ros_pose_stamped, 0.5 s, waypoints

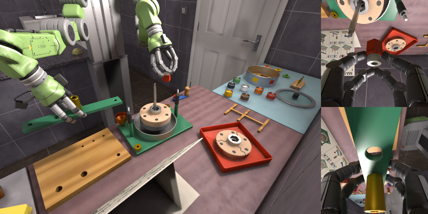R 556 -424 243, 4 39 -92, -99 10 0, 26, tips 18 -22 145, 18 20 145, -18 27 146, -18 -26 146. L 612 -59 308, 58 -4 -81, 7 100 0, 24, tips 18 19 146, 18 -21 146, -18 -5 146, -18 5 145. Base. Camera 1063 -489 590, -61 52 -59, 65 76 1
right_pose: {position: {x: 0.5556, y: -0.4243, z: 0.2427}, orientation: {x: -0.657, y: 0.727, z: 0.134, w: 0.148}}
right_gripper: {position: 0.0258}
right_thumb: {thumb_x: 0.0180, thumb_y: -0.0221, thumb_z: 0.1454}
right_index: {index_x: 0.0184, index_y: 0.0197, index_z: 0.1449}
right_middle: {middle_x: -0.0184, middle_y: 0.0267, middle_z: 0.1460}
right_ring: {ring_x: -0.0184, ring_y: -0.0261, ring_z: 0.1457}
left_pose: {position: {x: 0.6121, y: -0.0590, z: 0.3085}, orientation: {x: 0.034, y: 0.952, z: -0.011, w: 0.305}}
left_gripper: {position: 0.0243}
left_thumb: {thumb_x: 0.0184, thumb_y: 0.0193, thumb_z: 0.1465}
left_index: {index_x: 0.0184, index_y: -0.0209, index_z: 0.1461}
left_middle: {middle_x: -0.0184, middle_y: -0.0048, middle_z: 0.1456}
left_ring: {ring_x: -0.0184, ring_y: 0.0054, ring_z: 0.1454}
base: {forward: 0.0000, left: 0.0000, turn_left: 0.000}

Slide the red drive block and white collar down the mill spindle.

right_pose: {position: {x: 0.5600, y: -0.4263, z: 0.2442}, orientation: {x: -0.656, y: 0.727, z: 0.137, w: 0.148}}
right_gripper: {position: 0.0111}
right_thumb: {thumb_x: 0.0185, thumb_y: -0.0102, thumb_z: 0.1414}
right_index: {index_x: 0.0194, index_y: 0.0027, index_z: 0.1389}
right_middle: {middle_x: -0.0174, middle_y: -0.0044, middle_z: 0.1320}
right_ring: {ring_x: -0.0174, ring_y: 0.0049, ring_z: 0.1317}
left_pose: {position: {x: 0.6156, y: -0.0601, z: 0.3065}, orientation: {x: 0.035, y: 0.953, z: -0.011, w: 0.302}}
left_gripper: {position: 0.0096}
left_thumb: {thumb_x: 0.0184, thumb_y: 0.0019, thumb_z: 0.1396}
left_index: {index_x: 0.0184, index_y: 0.0020, index_z: 0.1371}
left_middle: {middle_x: -0.0184, middle_y: 0.0168, middle_z: 0.1338}
left_ring: {ring_x: -0.0184, ring_y: -0.0154, ring_z: 0.1336}
base: {forward: 0.0021, left: -0.0007, turn_left: 0.000}
